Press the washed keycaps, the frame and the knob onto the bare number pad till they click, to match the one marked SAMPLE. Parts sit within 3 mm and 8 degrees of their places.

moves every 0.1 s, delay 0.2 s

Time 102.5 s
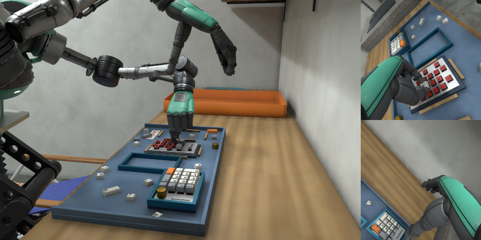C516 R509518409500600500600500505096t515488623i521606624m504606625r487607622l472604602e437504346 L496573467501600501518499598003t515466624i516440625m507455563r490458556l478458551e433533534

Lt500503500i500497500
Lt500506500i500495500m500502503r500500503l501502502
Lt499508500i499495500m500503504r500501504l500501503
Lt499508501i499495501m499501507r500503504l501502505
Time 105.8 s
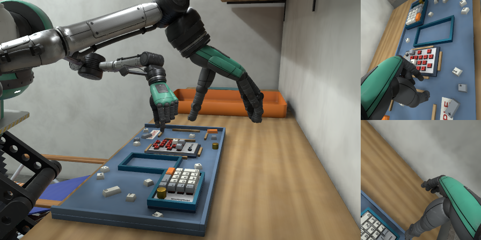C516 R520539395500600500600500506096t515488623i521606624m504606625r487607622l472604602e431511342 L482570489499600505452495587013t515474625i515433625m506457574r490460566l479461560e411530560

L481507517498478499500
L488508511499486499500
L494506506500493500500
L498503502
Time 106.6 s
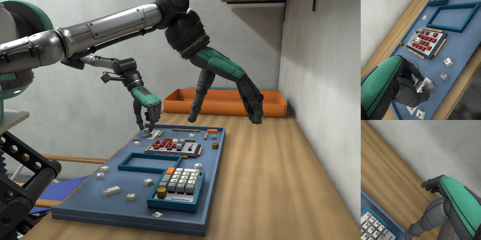C516 R520539394500600500600500506096t515488623i521606624m504606625r487607622l472604602e431511341 L471574499501600500420500560013t515474625i515433625m506457574r490460566l479461560e391521572

L500504500
L500508500
L500510500
L500509500t500496499i500502500
L500506500500499500500t500494499i500504500
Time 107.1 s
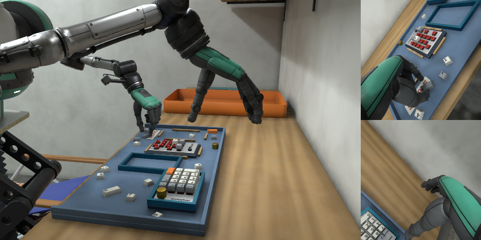C516 R520539395500600500600500506096t515488623i521606624m504606625r487607622l472604602e431511341 L471577499501600501420500560013t515474625i515433625m506457574r490460566l479461560e391522572

L500504500t500494500
Li500504500
Lt500497500i500504500
Lt500496500i500504500
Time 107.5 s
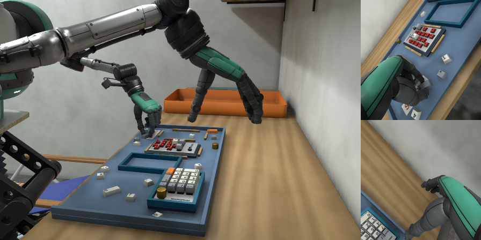C516 R520539395500600500600500506096t515488623i521606624m504606625r487607622l472604602e431511341 L471579499501600500420500559006t515468624i515437625m506457574r490460566l479461560e391523572

Lt500495500i500505500
Lt500497499i500503499
Lt501493497i502508497m500500498r500500498l500500498
L500500500500501500500t501487495i502513495m500500497r500500497l501500497
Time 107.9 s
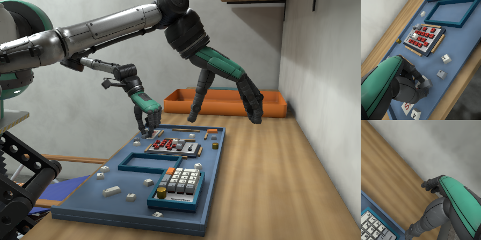C516 R520539395500600500600500506096t515488623i521606624m504606625r487607622l472604602e431511341 L471579499501600500420500559003t515466625i515439626m506457574r490460566l479461560e391523572

L501497498500502500500t501486495m500500497
L502493494500504500500i502512496m500500497r500500497l501499497
L506490488500510500500m500500497r500500497
L510489481500516500500t502487496i502513496m500500497l501500498
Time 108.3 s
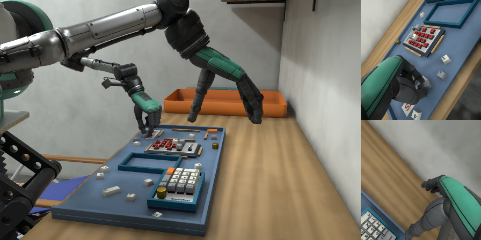C516 R520539395500600500600500506096t515488623i521606624m504606625r487607622l472604602e431511341 L472578498501600501421500561001t515465624i516441625m506456572r490460563l479461557e391523572

L514488472500522500500m500500497r500500497l500500498
L517489466500526500500
L519489461500530500500m500500497r500499497l500500498
L520490459500533500500
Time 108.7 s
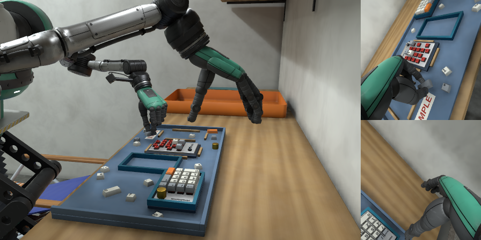C516 R520539395500600500600500505096t515488623i521606624m504606625r487607622l472604602e431511341 L476574489501600501440500580001t515465624i516441625m506456568r490460560l479460554e399528567

L521491457499534500500m500500497r500499498l500499498
L521493458499533500500
L518494462500530500500m500499498r499499499
L515496468500525499500
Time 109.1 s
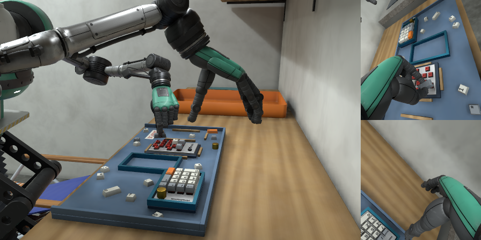C516 R520539395500600500600500506096t515488623i521606624m504606625r487607622l472604602e431511341 L485570471500600500484500599001t515465624i516441625m506456565r490459557l479460552e419534552

L511499478500517499500m500499499r500499499l500499499
L506502487500511499500
hold
hold
